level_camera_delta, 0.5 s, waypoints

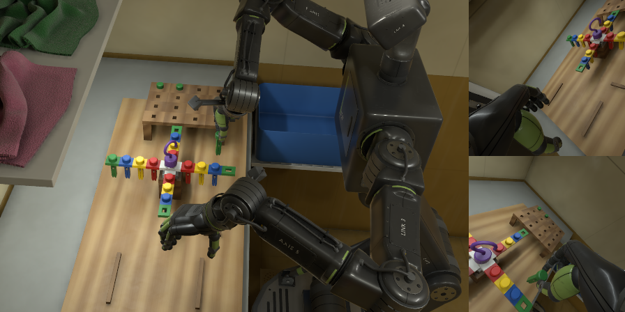R 22 955 1130, -2 100 1, -21 -2 98, 9, tips 15 29 124, 16 61 126, 6 45 63, -10 43 56, -22 42 51. L -27 931 749, 0 100 -2, 89 -1 -46, 66, tips 15 -6 124, 21 -87 125, 4 -87 125, -13 -87 121, -27 -87 110. Base. Camera 1161, 4 67 74, 100 -6 0

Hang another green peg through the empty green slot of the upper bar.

R526509461499532500491t502513497i502487496m500500500r500500500l501499500 L500500501500500500501t501500501i500500500m500500500r500500500l500497499 B500500500
